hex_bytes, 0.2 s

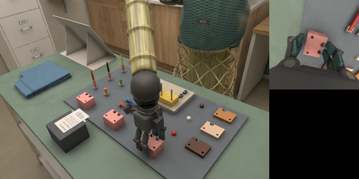R -1 565 478, 1 100 0, 70 -1 71, 70. Base. Camera 618, -6 58 81, 100 10 0

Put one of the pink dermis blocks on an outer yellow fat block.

7FC802813800800800605800800800
